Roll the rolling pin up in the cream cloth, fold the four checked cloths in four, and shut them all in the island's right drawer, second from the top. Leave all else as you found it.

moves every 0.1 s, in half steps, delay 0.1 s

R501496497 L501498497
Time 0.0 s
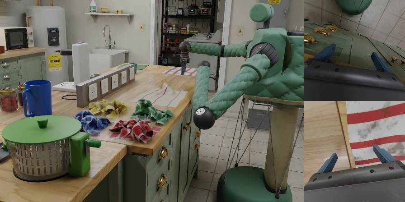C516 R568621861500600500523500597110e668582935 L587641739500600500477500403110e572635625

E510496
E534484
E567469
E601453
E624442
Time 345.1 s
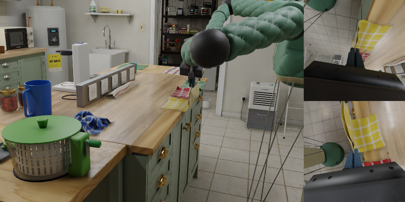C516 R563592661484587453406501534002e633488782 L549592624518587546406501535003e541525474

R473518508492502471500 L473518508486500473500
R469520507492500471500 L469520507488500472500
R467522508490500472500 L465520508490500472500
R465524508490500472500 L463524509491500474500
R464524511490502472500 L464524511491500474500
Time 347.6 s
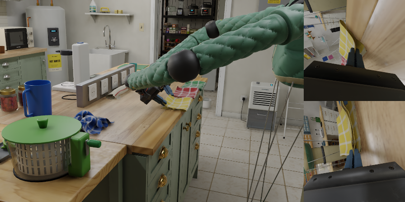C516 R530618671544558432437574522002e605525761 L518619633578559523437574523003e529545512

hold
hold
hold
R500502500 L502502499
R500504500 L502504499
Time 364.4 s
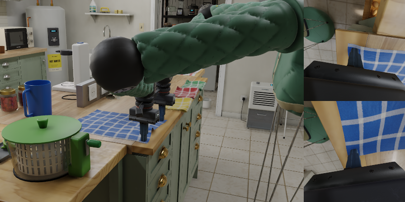C516 R513624583500600500406500534000e578502669 L493624524500600500409500542000e482528405

R541502490 L540500486
R541502490 L540500486
R539502490e503502503 L537500485
R539502490 L537500485
R537502491 L535500485e499502498
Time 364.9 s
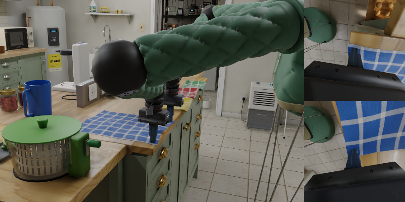C516 R522624581500600500406500534000e581503670 L502624521500600500409500542000e483529403

R527502492 L524500489
hold
hold
L502500499
hold
R504498499 L502498499
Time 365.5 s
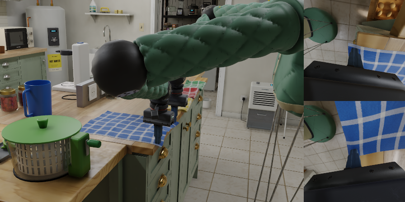C516 R526624580500600500406500534000e583503671 L505624519500600500409500542000e483529402

R504486499 L501484497
R504472499501498502510 L501470497501502502510
R502466499501490510507 L501466497507510508507
R505470502501482521510 L502470495512516517508
R511476507502478525500 L504476486516520520500
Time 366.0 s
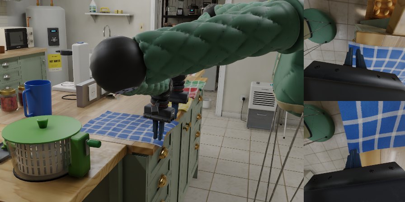C516 R526619580493600500404493528010e587501674 L505619519495600505412493548004e483526399

R516478509503476527505 L506478481516522520511
R520480510501474525500 L508482476516520520500
R523482511501474525505e584548534 L509482471516520520505
R526482512503474527500 L511484471517522519500
R528486513503476527505 L512484474516520520505
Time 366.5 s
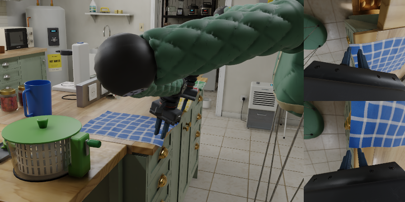C516 R531615583472596498404472507020e601504680 L507614514480596520425472560020e487525388

R524486508501476527500 L514486474516520520500
R525488504501476525505 L512488474516520522505e526498448
R522490501502476525500 L512490481518522521500
R516492498501476527503 L513492489517520519503
R509496497498486530500 L509496495520512520500
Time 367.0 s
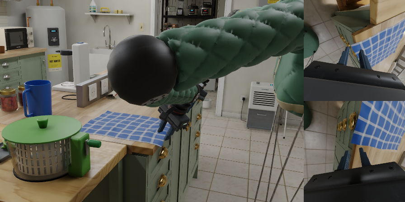C516 R536612585452587491414451486033e621508686 L510611508469587539444450566033e494525373

R505498496495496534504 L506498500525504523504
R504502494494500536500 L506502500530500523500
R506506494492500537503 L508506499531500523503
R506510494492500537500 L508510499529500522500
R504512492492500537503 L506514498530500523503
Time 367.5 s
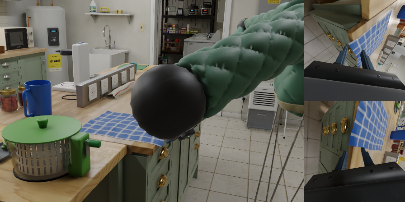C516 R538613584426565485436424486040e640522687 L512613508454565560460424552040e507538360

R504518494492500537500 L506518500530500523500
R502522495492500537504e524552491 L506522498530500523504e540556481
R503524497492500537500e515552488 L504524499530500523500e538554487
R503526497494500536503 L504528499530500523503e539556490
R504528494494500538500 L506530500530500523500e539560497
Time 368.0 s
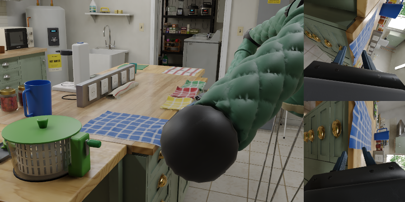C516 R538619583409537481464407493050e648536685 L513619508443537573477407529050e518552354

R504528494493500534500 L506528500529500522500e530554502
R503518497495498523500 L504518499518500515500
hold
hold
hold
